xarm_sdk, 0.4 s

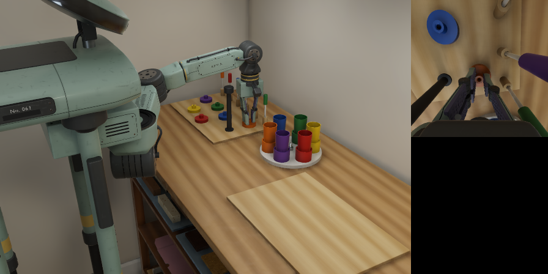R 745 299 39, 0 0 -100, 98 -17 0, 15. Base. Camera -38 -1025 747, 37 81 -45, 90 -43 -3
arm.set_servo_cartesian([745.1, 299.1, 39.2, -179.9, -0.1, 79.9])
arm.set_gripper_position(105)
base.move(0.0, 0.0, 0.0)

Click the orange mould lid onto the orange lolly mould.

arm.set_servo_cartesian([745.3, 299.1, 44.5, -180.0, -0.2, 79.9])
arm.set_gripper_position(44)
base.move(-0.1, 0.0, 0.0)
